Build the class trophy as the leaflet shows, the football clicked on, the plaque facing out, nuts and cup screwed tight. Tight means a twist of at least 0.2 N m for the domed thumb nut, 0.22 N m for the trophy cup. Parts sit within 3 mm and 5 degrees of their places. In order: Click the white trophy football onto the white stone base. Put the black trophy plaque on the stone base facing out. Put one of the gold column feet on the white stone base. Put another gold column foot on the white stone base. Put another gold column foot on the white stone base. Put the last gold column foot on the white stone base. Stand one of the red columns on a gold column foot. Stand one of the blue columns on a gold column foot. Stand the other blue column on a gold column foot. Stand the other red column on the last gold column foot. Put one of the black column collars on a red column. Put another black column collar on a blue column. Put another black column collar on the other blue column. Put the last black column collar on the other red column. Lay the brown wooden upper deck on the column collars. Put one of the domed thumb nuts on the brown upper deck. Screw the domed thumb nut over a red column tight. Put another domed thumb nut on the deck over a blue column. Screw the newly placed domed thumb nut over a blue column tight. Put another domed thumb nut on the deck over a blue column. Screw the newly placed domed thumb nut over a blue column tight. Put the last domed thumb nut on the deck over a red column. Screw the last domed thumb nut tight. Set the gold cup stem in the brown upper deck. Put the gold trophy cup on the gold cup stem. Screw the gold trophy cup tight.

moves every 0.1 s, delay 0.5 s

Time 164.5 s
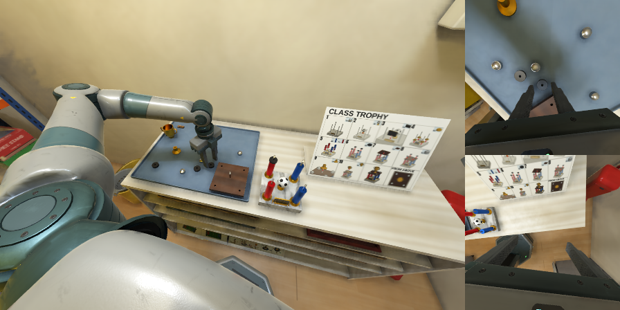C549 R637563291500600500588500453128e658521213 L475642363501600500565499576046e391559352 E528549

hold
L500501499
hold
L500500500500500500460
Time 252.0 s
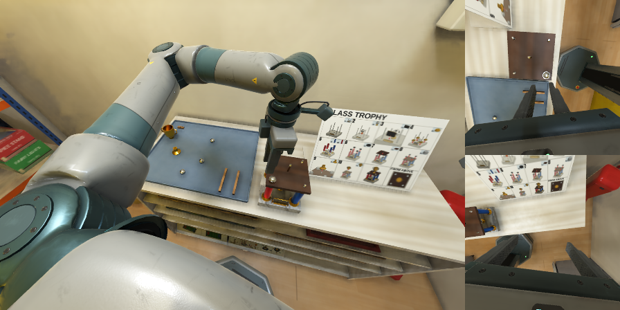C549 R637564291500600500588500453128e657521213 L526596325500600500506500400034e454540369 E528549

L447533535500445500500e435519481
L447533535500444500500e437516477
L447532535500445500500e442513475
L447533535500445501500
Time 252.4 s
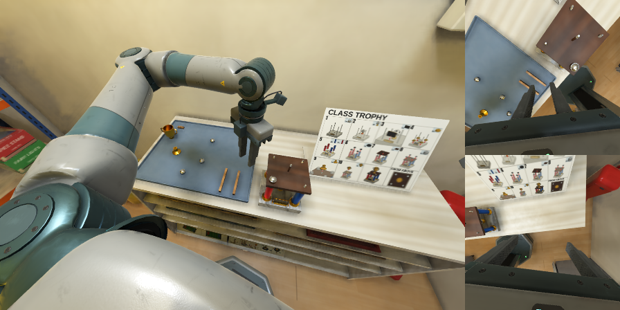C549 R637564291500600500588500453128e658521212 L510604336500600500561500421039e431544367 E528549

L448532535500445500500
L449532534500446500500
L452530532501449500500
L457529528501455501500
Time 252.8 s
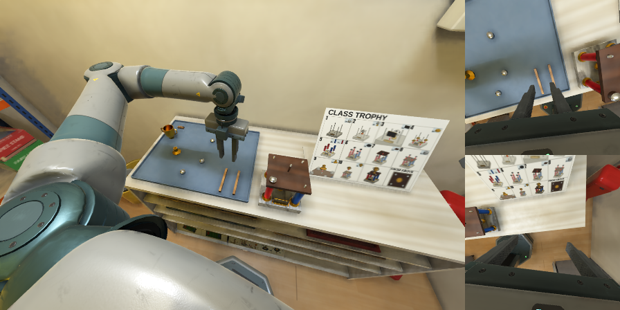C549 R637564291500600500588500453128e658521212 L494615348501600500596499472039e410550362 E528549

L464527524501462501500
L473526517501472500500
L482524511501481500500
L490519506e497503497
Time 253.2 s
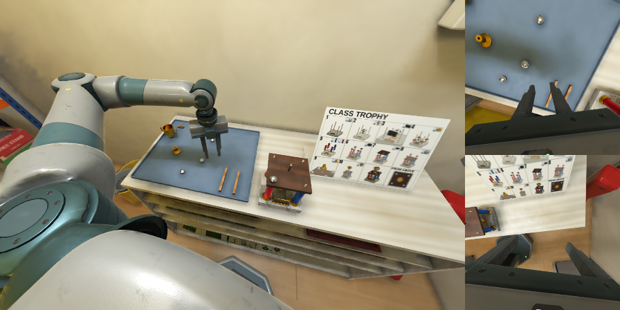C549 R637563291500600500588500453128e658521213 L477624359501600499595500532039e392554353 E528549

L496513503500495500500
L498507501
hold
hold
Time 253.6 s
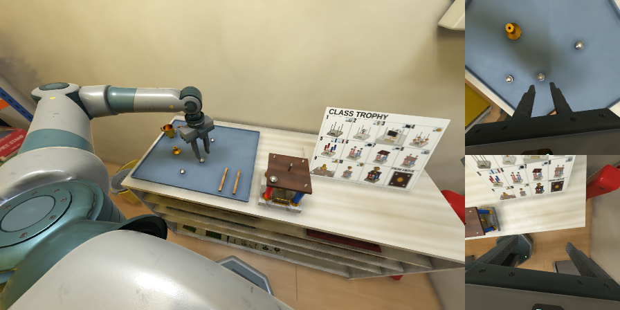C549 R637563291500600500588500453128e658521213 L465634368500600500571500571039e383557346 E528549

hold
hold
hold
hold
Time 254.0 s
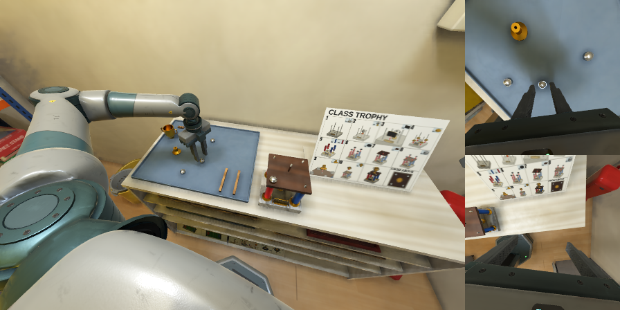C549 R637564291500600500588500453128e658521213 L463640370500600500564500577039e382559345 E528549

L501499498
hold
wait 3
L500506499
L500514499
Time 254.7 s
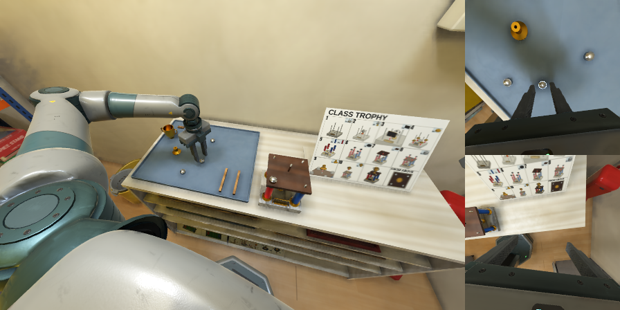C549 R637564291500600500588500453128e658521213 L463640369500600500564500577039e382559345 E528549

L499520499
L499521500
L499515500
hold
L500502500501500500500
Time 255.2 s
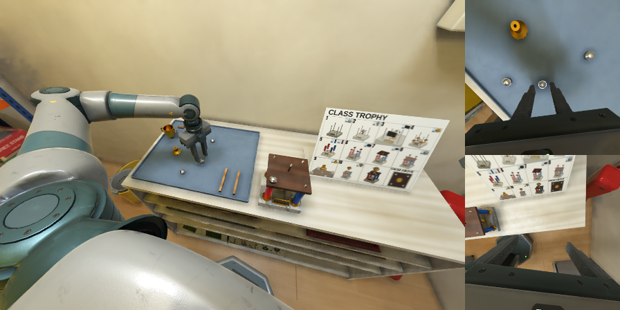C549 R637564291500600500588500453128e658521213 L463641369500600500564500577039e382559345 E528549

L500500499
hold
L500499499500500500460
hold
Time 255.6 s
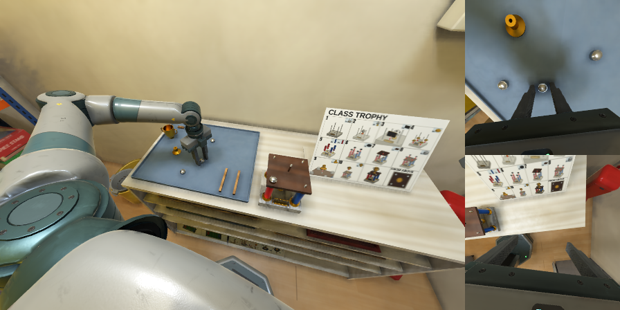C549 R637564291500600500588500453128e658521213 L463648369500600500564500577039e383561346 E528549

hold
hold
hold
hold
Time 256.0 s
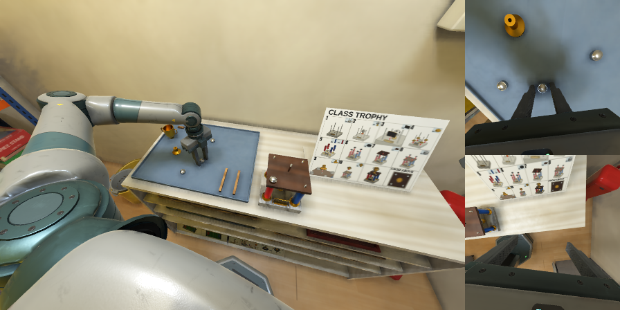C549 R637564291500600500588500453128e658521213 L463648369500600500564500577038e383562346 E528549

L500493499
L502485498500498500500
L513474495500489500500
L526466491500479500500
L541462486500467500500
L552462483500459500500e543491529
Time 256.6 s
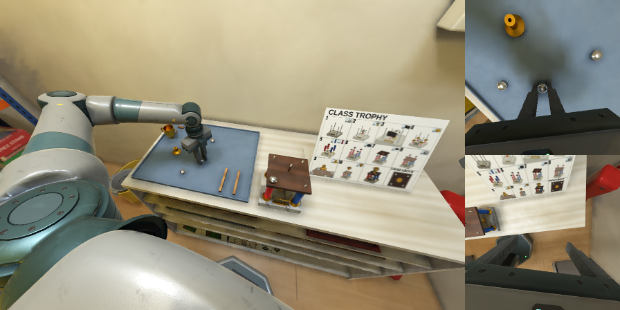C549 R637564291500600500588500453128e658521213 L463648369500600500564500577023e383562346 E528549

L559462481500453500500e551491532
L561463480500451500500
L562463479500450500500
L562463479500449500500
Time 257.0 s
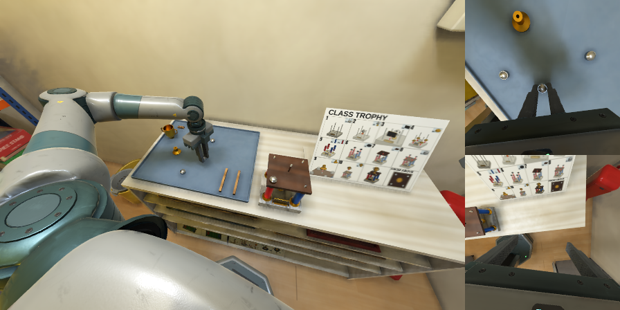C549 R637564291500600500588500453128e658521213 L468640368500600500552500585023e385560347 E528549

L562463479500449500500
Re500501502 L562462479500449499500e567483521
L562463479500450499500e568480518
L562463479500449499500
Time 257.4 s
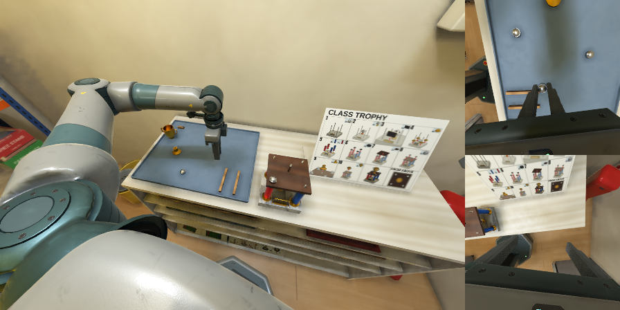C549 R637564291500600500588500453128e658521213 L486628362500600500504500600023e399558356 E528549

L562466479500449500500
L564470479500447500500
L566477478500446500500
L568484478500444499500
